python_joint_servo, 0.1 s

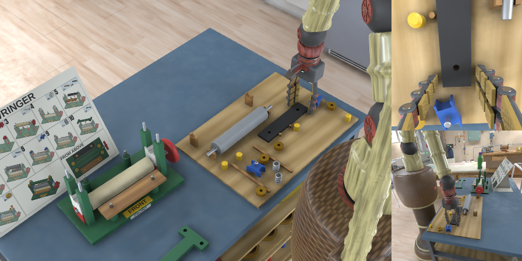R joints 37 36 40 81 1 22 51, 479 -340 892, 1 0 -100, 100 1 1, 58. Torso joints 413. Base. Camera -245 782 2110, 52 -47 -71, -70 -71 -4
arm.servo_j([0.653, 0.632, 0.696, 1.418, 0.020, 0.388, 0.893])
arm.gripper.move(0.058)
torso.move(0.413)
base.move(0.000, 0.000, 0.000)

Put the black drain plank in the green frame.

arm.servo_j([0.642, 0.621, 0.703, 1.433, 0.020, 0.378, 0.905])
